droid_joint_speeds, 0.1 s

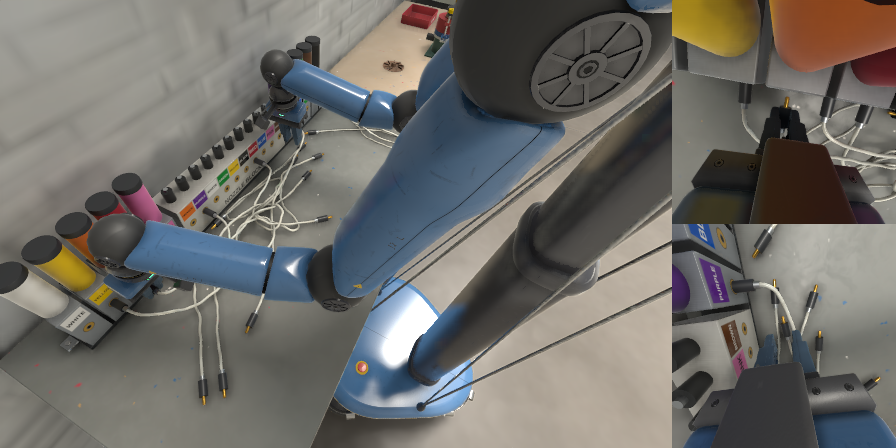R joints -14 18 87 -12 -107 95, 536 -149 933, 1 -20 -98, -100 -9 0, 24. L joints 22 11 91 5 -87 -20, 534 379 907, 27 1 -96, 4 -100 0, 14. Torso joints 775. Base. Camera 99 460 1507, 25 -55 -80, -88 -47 5

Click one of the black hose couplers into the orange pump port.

[0.00, 0.00, 0.00, 0.00, 0.00, 0.00, 0.74, 0.00, 0.00, 0.00, 0.00, 0.00, 0.00, 1.00, 0.000, 0.000, 0.000, 0.00]
